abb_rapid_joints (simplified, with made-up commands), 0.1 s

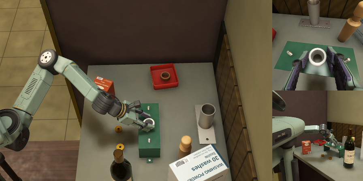R joints -36 107 75 117 107 72 -63, 742 -258 121, 63 -31 -71, -44 -90 0, 49. Torso joints 603. Base. Camera 300 -946 1442, 30 52 -80, 84 -55 -4
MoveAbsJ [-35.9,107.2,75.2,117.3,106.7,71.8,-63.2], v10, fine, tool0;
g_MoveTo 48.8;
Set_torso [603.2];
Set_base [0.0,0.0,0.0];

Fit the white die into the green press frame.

MoveAbsJ [-35.8,107.2,75.4,117.4,106.8,71.8,-63.3], v20, fine, tool0;
g_MoveTo 39.8;
Set_base [0.1,0.2,0.0];
